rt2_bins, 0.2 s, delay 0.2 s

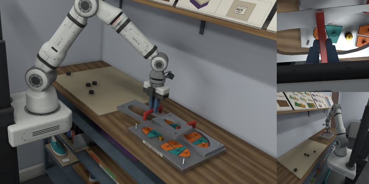R 421 -375 131, 0 1 -100, 17 -99 -1, 14. Base. Camera -442 -1271 763, 59 69 -41, 78 -62 9

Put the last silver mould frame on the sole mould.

0 125 104 125 128 128 119 255 128 128 128
